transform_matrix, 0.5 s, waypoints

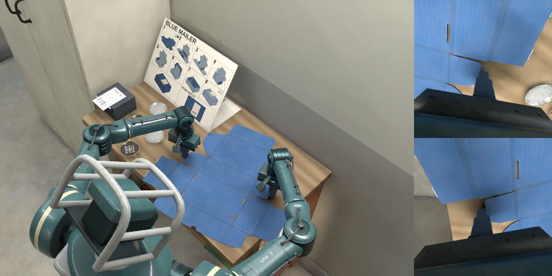R 592 -187 22, 1 0 -100, 1 100 0, 0. L 589 174 21, 0 1 -100, -1 100 1, 0. Base. Camera -268 -408 1340, 56 32 -76, 49 -87 0
right matrix: -1.000 0.006 0.015 0.592 0.006 1.000 -0.002 -0.187 -0.015 -0.002 -1.000 0.022; gripper: 0.000
left matrix: -1.000 -0.007 -0.001 0.589 -0.007 1.000 0.009 0.174 0.001 0.009 -1.000 0.021; gripper: 0.000
base: 0.000 0.000 0.000

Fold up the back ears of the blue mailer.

right matrix: -1.000 0.002 0.013 0.591 0.003 1.000 0.011 -0.160 -0.013 0.011 -1.000 0.063
left matrix: -1.000 -0.005 -0.002 0.590 -0.005 1.000 0.002 0.148 0.002 0.002 -1.000 0.063
